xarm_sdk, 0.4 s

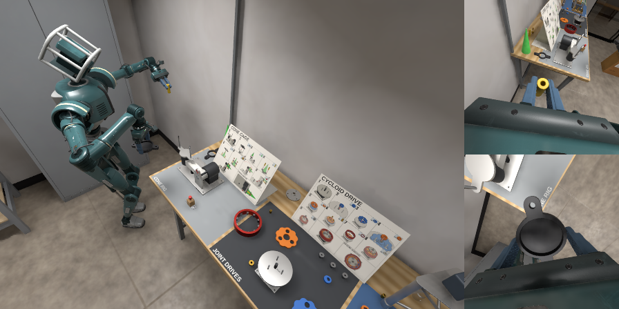R 385 -290 280, -1 0 -100, -18 -98 0, 91. L 462 248 351, 57 -58 -58, -72 -70 0, 19. Base. Camera 715 -1261 1088, 11 73 -67, 99 -10 5
right.set_servo_cartesian([385.3, -290.3, 280.4, 179.8, 0.5, -10.5])
right.set_gripper_position(704)
left.set_servo_cartesian([462.3, 248.0, 351.2, -179.6, -54.8, -46.1])
left.set_gripper_position(146)
base.move(0.0, 0.0, 0.0)

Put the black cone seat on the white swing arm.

right.set_servo_cartesian([385.1, -290.4, 280.7, 179.8, 0.5, -10.5])
right.set_gripper_position(625)
left.set_servo_cartesian([462.1, 247.9, 351.3, -179.5, -54.9, -46.1])
left.set_gripper_position(69)
base.move(45.0, 65.0, -4.8)
